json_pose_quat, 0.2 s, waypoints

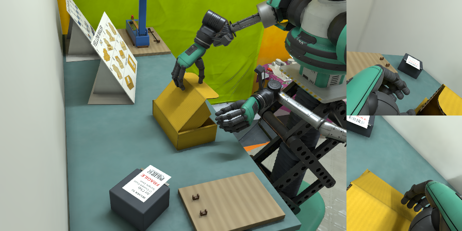R 510 -25 182, -14 -2 -99, 98 13 -15, 56, tips 15 11 125, 21 81 125, 4 81 125, -12 82 122, -27 84 110. L 452 110 121, 88 -29 -39, -36 -93 -12, 27, tips 15 -25 124, 21 -67 126, 4 -67 125, -12 -67 122, -28 -69 109. Base. Camera 866 864 689, -26 -79 -56, -96 29 4
{"right": {"position": [0.510, -0.025, 0.182], "rotation": [0.048, -0.658, -0.750, 0.055], "gripper": 0.056, "thumb": [0.015, 0.011, 0.125], "index": [0.021, 0.081, 0.125], "middle": [0.004, 0.081, 0.125], "ring": [-0.012, 0.082, 0.122], "little": [-0.027, 0.084, 0.110]}, "left": {"position": [0.452, 0.110, 0.121], "rotation": [0.052, 0.813, -0.183, 0.550], "gripper": 0.027, "thumb": [0.015, -0.025, 0.124], "index": [0.021, -0.067, 0.126], "middle": [0.004, -0.067, 0.125], "ring": [-0.012, -0.067, 0.122], "little": [-0.028, -0.069, 0.109]}, "base": [0.000, 0.000, 0.000]}

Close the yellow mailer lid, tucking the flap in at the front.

{"right": {"position": [0.511, -0.025, 0.181], "rotation": [0.046, -0.658, -0.750, 0.055], "gripper": 0.051, "thumb": [0.013, 0.015, 0.124], "ring": [-0.012, 0.081, 0.122]}, "left": {"position": [0.452, 0.122, 0.118], "rotation": [0.075, 0.811, -0.257, 0.520], "thumb": [0.015, -0.026, 0.124], "ring": [-0.012, -0.067, 0.121]}}
